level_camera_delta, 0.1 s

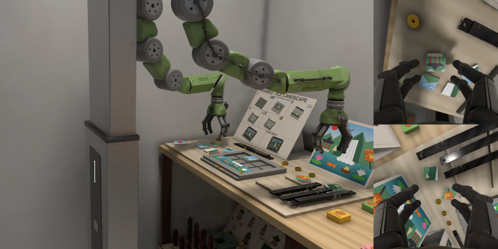R 532 420 1498, 0 100 0, -99 0 -10, 66, tips 19 -41 147, 18 41 147, -18 41 147, -18 -41 147. L 154 506 2024, 0 100 0, 76 0 -65, 66, tips 19 41 147, 18 -40 146, -18 -41 146, -18 41 146. Base. Camera 581, 1 22 97, 100 -3 0

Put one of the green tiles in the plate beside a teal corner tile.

R500500500500500500499t500500500i500500500m500500500r500500500 L500518499500499500501t500500500i500500500m500500500r500500500 B500500500
